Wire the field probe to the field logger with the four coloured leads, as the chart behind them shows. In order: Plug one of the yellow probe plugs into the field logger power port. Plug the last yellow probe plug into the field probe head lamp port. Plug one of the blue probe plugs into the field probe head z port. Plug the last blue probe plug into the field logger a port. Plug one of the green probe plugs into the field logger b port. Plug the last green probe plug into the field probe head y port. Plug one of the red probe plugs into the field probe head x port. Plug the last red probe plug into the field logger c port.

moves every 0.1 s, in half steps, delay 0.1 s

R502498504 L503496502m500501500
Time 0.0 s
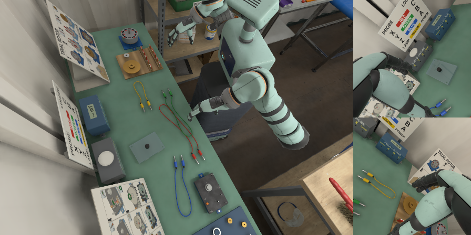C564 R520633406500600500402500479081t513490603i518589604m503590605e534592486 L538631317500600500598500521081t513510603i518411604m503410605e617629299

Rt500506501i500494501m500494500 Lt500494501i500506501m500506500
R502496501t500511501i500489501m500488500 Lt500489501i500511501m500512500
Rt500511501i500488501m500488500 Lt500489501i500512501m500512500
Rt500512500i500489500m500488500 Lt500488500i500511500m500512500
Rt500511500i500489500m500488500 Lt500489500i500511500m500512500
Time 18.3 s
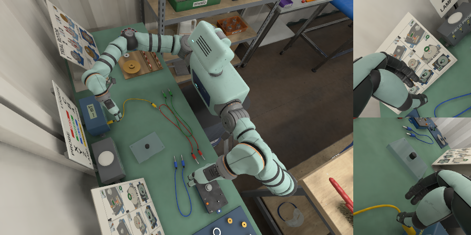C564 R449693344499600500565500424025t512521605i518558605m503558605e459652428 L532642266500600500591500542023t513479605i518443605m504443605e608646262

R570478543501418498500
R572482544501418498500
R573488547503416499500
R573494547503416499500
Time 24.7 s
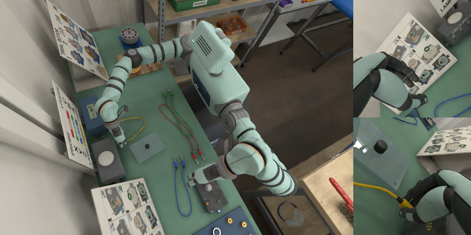C564 R455703312495600498542500409009t513528604i518549605m503550605e465659404 L532642266500600500591500543023t513479605i518443605m504443605e608646262

R480496495
R486498498
hold
hold
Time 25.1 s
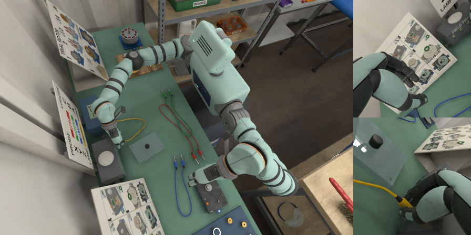C564 R453703311495600498542500409009t514529604i519550605m503550606e466660401 L533641266500600500591500543023t513479605i518443605m504443605e608646262

R497498505t500512496i499492497m500495498
R500498504500500500500t500504499i499497499m500498499
R500498504t500499500i500501500m500501500
R504498506501500498500t500498500i500501500m500501500
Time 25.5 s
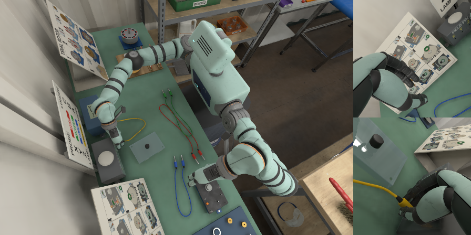C564 R453703311495600498542500409009t514529604i519550605m503551606e466659402 L533642266500600500591500543023t513479605i518443605m504443605e608646262

R511496509502500496500t500498500i500501500m500502500
R519496511502500496500t499503499i499498499m500498499
R521496512502500496500t500509498i499493498m500495498
R517496510502500495500t500515496i499490497m500493498
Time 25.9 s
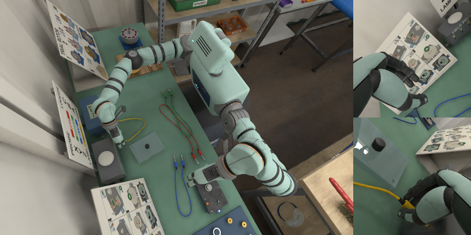C564 R455703312497600499542500409013t514527604i518552605m503553606e465659403 L532642266500600500591500542023t513479605i518443605m504443605e608646262

Rt501515495i499491497m501493497
R505496504t500508497i500496498m501495498
Rt501509497i500495498m501494498
R503496503t501508497m500495498
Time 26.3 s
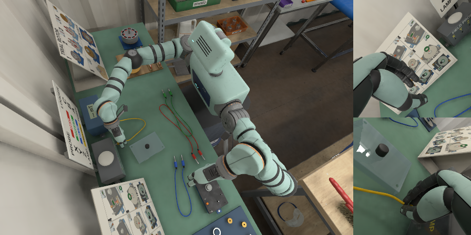C564 R457703313499600500542500409004t513532603i517547604m504551605e465659404 L532642266500600500591500542023t513479605i518443605m504443605e608646262

R497496501t501510496i499494498m500494498
R494496499t501512496i499493498
R488498497t500508497i499496499m500495498
R485498495t500509497i500495498
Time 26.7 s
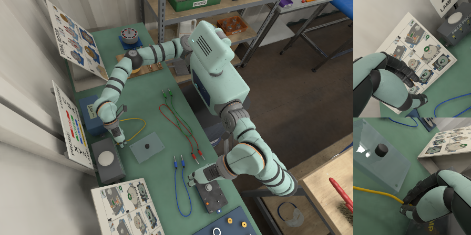C564 R457703313500600500542500409004t514532603i517547604m504551606e466659403 L533641266500600500591500542023t513479605i518443605m504443605e608646262

R482498496t499511496i500493498m500494498
R480498495t497513495i500492497m500493497
R478498496
R478498496
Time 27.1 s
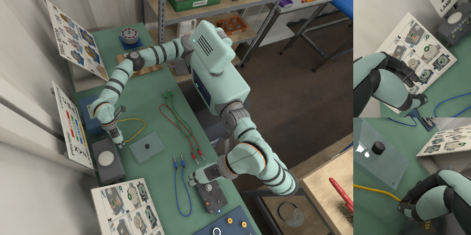C564 R455703312500600501543500410004t520532604i518547605m504550606e467660399 L533641266500600500591500543023t513479605i518443605m504443605e608646262

R486500498
hold
hold
R496498505t496511496i499494498m500495498
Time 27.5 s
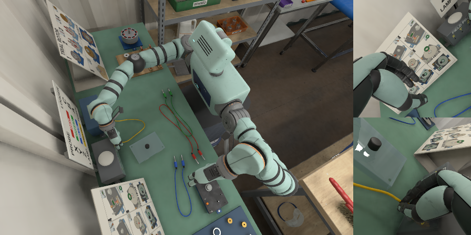C564 R453703311500600500543500410004t519532604i518547605m503550605e468660398 L533641266500600500591500543023t513479605i518443605m504443605e608646262

R498498505t494503499i499500500m500500499
R500496504t494493501i500507501m500505500
R502492505t494489501i500510501m500506500
R506482507t494488501i500510500m500506500
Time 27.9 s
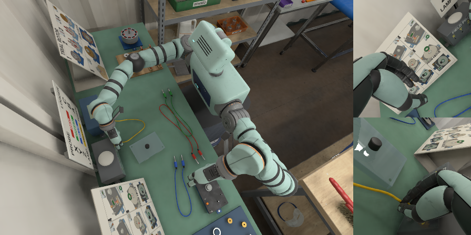C564 R453703311500600500543500410005t519532604i518548605m503551605e468660399 L532642266500600500591500543023t513479605i518443605m504443605e608646262

R513470510t496492500i499506500m500503500
R521458527t499497500i500502500
R527450547
R525448575t501501500i500499500
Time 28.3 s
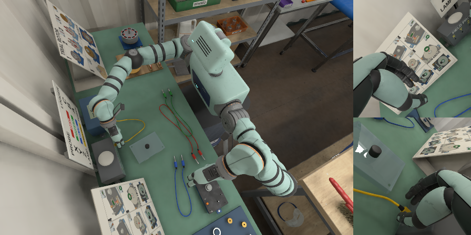C564 R455697314499600500542501409025t512520604i518558605m503557605e466656403 L532642265500600500591500542023t513479605i518443605m504443605e608646262

R519448597
R515452612t500501500
R509454619
R507458620
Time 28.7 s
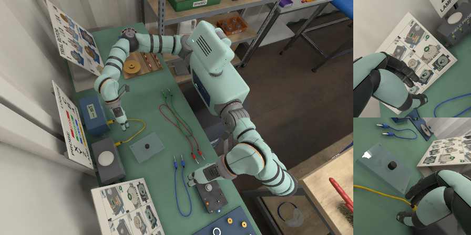C564 R459687333498600499542500409024t513521604i518557605m503557605e460649425 L532642266500600500591500542023t513479605i518443605m504443605e608646262

R506460622
R503462622
R501462622
R501464622
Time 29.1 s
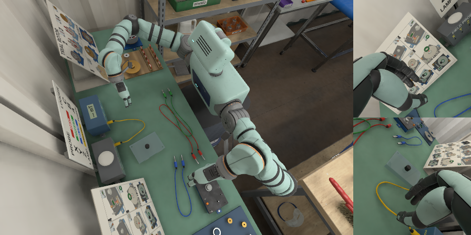C564 R460679359498600499542500409023t513522604i518557605m503557605e461645450 L532642266500600500591500542023t513479605i518443605m504443605e608646262

R501466623
R499468623
R497468622
R497468617
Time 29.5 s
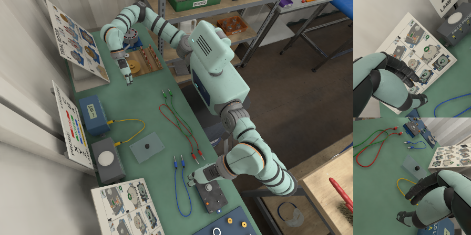C564 R459672385499600499542500409023t513522604i518557605m503557605e470643473 L532642266500600500591500542023t513479605i518443605m504443605e608646262

R498472609
R499476594
R498480581
R499482565
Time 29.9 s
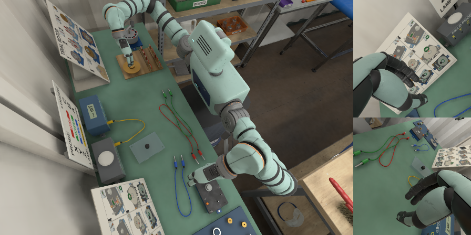C564 R459667406499600499542500409023t513522604i518557605m503557605e483641488 L532641266500600500591500542023t513479605i518443605m504443605e608646262

R499486550
R500492529
hold
hold
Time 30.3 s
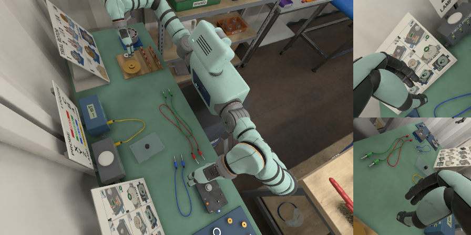C564 R458664419499600500542500409023t513522604i518557605m503557605e489641493 L532641266500600500591500543023t513479605i518443605m504443605e608646262

hold
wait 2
R502496501
hold
hold
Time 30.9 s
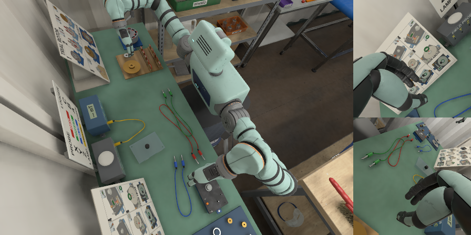C564 R458664419499600500542500409023t513522604i518557605m503557605e489641493 L532641266500600500591500542023t513479605i518443605m504443605e608646262

hold
L502498501
R502498501 L497502501499504502500
L489506499496508505500
L484512497495512506500
L478516496494516508500
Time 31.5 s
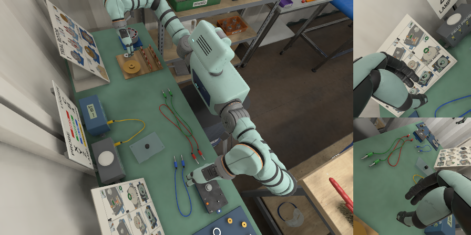C564 R458664419499600500542500409023t513522604i518557605m503557605e489641493 L531642266499600499591501541023t513479605i518443605m504443605e608647262

L469520497490520513500
L460522497484524515500
L453526496481528518500e495530491
L447526500474532523500e495536491
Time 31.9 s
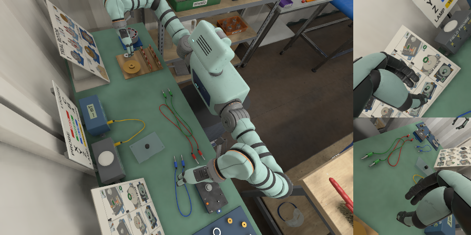C564 R458664419499600500542500409023t513522604i518557605m503557605e489641493 L523647264490599492596512525023t513479605i518443605m504443605e606652260

L441524504468538527500e492544490
L435522508459542532500e487548490
L431516517452546537500e487550490
Re497500497 L429510529443548542500e483556494
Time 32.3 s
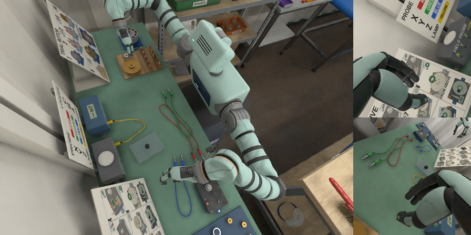C564 R458664419499600500542500409023t513522604i518557605m503557605e489641493 L509653264467591474595532493023t513479605i518443605m504443605e605660258

L430502543432550548500e479558493
L438492559421552552500e480550495
L448490575411550556500e479542497
L462488588400548560500e487522499
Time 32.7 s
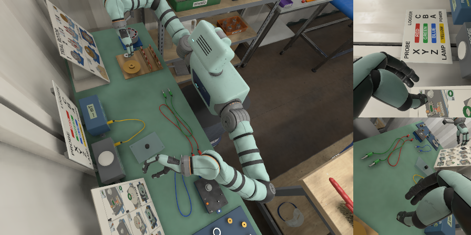C564 R458664419500600500542500409023t513522604i518557605m503557605e489641493 L492653272429555456569542441023t513479605i518443605m504443605e601670257

L480494601389548559500e494502499
L500506610382548560500e500480500
L520522615382550565500
L541536613389554564500
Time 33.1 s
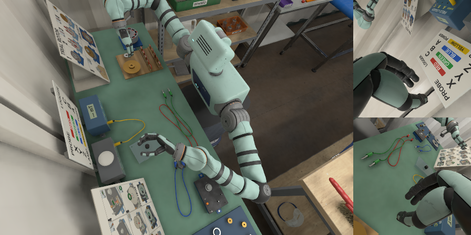C564 R458664419500600500542500409023t513522604i518557605m503557605e489640493 L486650294406483471530495405023t513479605i518443605m504443605e599671257

L556544603409560555500
L562542586436568539500e489454499
L558540566458572514500e473478496
L551546552470572488500e457488493
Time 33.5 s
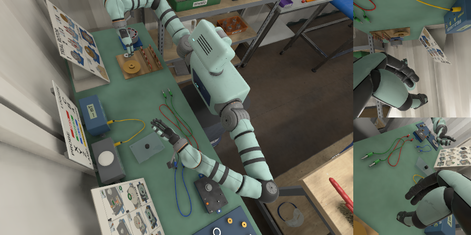C564 R458664419499600500542500409023t513522604i518557605m503557605e489640493 L494657316420447528508444418023t513479605i518443605m504443605e600661257

Re495506498 L546556539470568469500e444496492
L543566526464564455500e437498493
L544576509452556443500e431488497
L541580488441542438500e431482501
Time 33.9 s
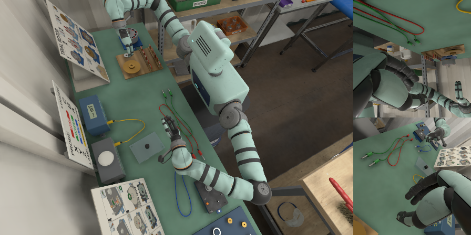C564 R458664419499600500542500409023t513522604i518557605m503557605e489641493 L507671328446472580455430445023t513479605i518443605m504443605e590659256

L535574468433530436500e437474504
L528564449428518436500e435472508
Re497498497 L521548435425506439500e442464511
L516532426422496444500e446458513
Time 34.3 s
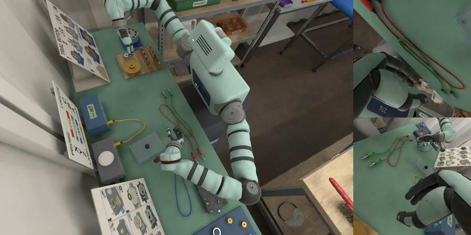C564 R458664419499600500542500409023t513522604i518557605m503557605e489641493 L516690322469533589416447490023t513479605i518443605m504443605e578654256

L513514423421488451500e455458517
L512502426424482459500e459460518
L509488432430478466500e467458518
L506480439436476473500
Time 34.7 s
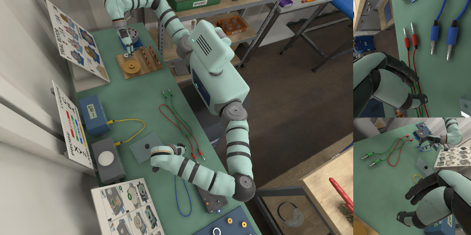C564 R458664419500600500542500409023t513522604i518557605m503557605e489640493 L519696305486583554402481503023t513479605i518443605m504443605e569645259

L504476447444476479500
L506476459453478483500
L505476469461480489500
L504480478472484494500
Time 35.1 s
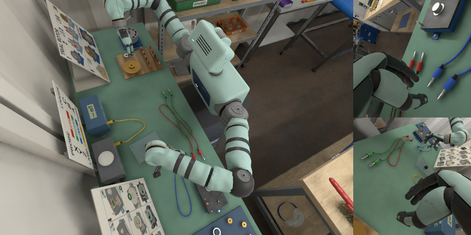C564 R458664419500600500542500409023t513522604i518557605m503557605e489640493 L521693292497599515401498490023t513479605i518443605m504443605e566638262

L502486486482490496500
hold
hold
hold
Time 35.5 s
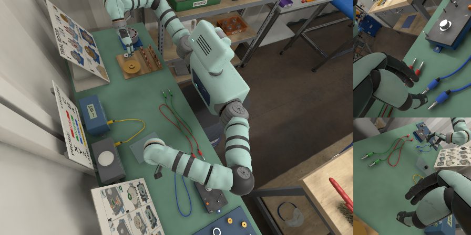C564 R458664419500600500542500409023t513522604i518557605m503557605e489640493 L521690288500600500402500482023t513479605i518443605m504443605e565636263

hold
L503498499
L503498497
hold
hold
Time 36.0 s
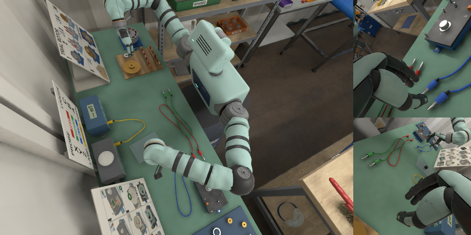C564 R458664419500600500542500409023t513522604i518557605m503557605e489640493 L521690288500600500402500482023t513479605i518443605m504443605e565636263

L503504499
L503530499
L504558500498498499500
L504568500
